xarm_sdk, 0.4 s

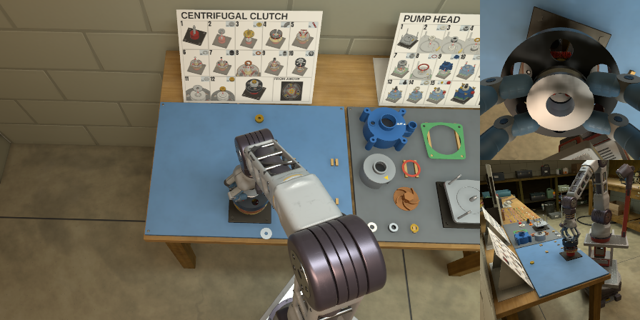R 626 -193 126, 1 1 -100, -53 -85 -1, 41, tips 18 -28 132, 18 29 131, -18 26 130, -18 -25 130. Base. Camera 400 123 1199, 26 -31 -92, -77 -64 0
arm.set_servo_cartesian([625.7, -192.5, 125.9, -179.3, -0.5, -31.8])
arm.set_gripper_position(276)
arm.move_thumb(17.8, -28.4, 131.6)
arm.move_index(18.4, 28.5, 130.8)
arm.move_middle(-18.4, 26.3, 130.5)
arm.move_ring(-18.4, -25.5, 130.3)
base.move(0.0, 0.0, 0.0)

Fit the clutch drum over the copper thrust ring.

arm.set_servo_cartesian([625.7, -192.4, 115.6, -179.3, -0.6, -31.8])
arm.set_gripper_position(174)
arm.move_thumb(18.0, -13.0, 123.4)
arm.move_index(18.4, 6.8, 120.5)
arm.move_middle(-18.4, 7.5, 121.2)
arm.move_ring(-18.4, -7.6, 122.2)
